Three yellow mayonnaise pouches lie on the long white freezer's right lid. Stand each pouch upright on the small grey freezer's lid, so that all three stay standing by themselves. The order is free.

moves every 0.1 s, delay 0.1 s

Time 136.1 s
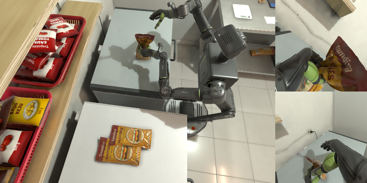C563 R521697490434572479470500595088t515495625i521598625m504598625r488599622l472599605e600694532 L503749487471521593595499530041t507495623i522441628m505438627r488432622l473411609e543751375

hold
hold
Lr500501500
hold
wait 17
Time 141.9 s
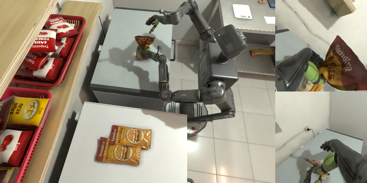C563 R513708488437577486479500598077t515501626i521593626m504594625r488597622l472597606e592694528 L503750484477518596597499524040t508496623i521443627m504438627r488432622l473411609e544755371

R498522498500504496500t500502500i500499500m500499500e497497497 L501500494502503499500e501505494
R499522498500505497500t500495499i500504500m500502500e495499497 L501500495e503507495
R500522497501505497500e494499496 Le502504498
R500523498501504496500e495498495
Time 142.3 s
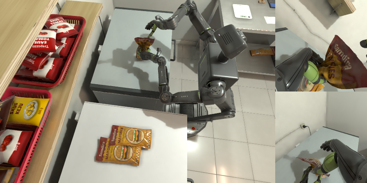C563 R512718487441580491486500599080t515500625i521595626m504595625r488597622l472597606e589693526 L503750482480516597598498520040t508496623i522443627m504438627r488432622l473411609e545758367

R500522498501504496500e494500496
R501521498501505497500e492503496
R501518499501504498500e494502497 L501499498
R501512499500502498500e497499497
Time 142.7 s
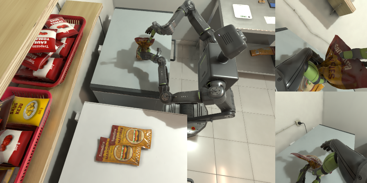C563 R512729487445583496493499600083t515498625i521596626m504596625r488597622l472597606e586693524 L503750482480516597598498521040t508496623i522443627m504438627r488432622l473411609e545758368

R501505498
hold
hold
Rt500505500i500496500m500494500r500494500l501496502
Rt500511500i500490500m500488500r500488500l501491503
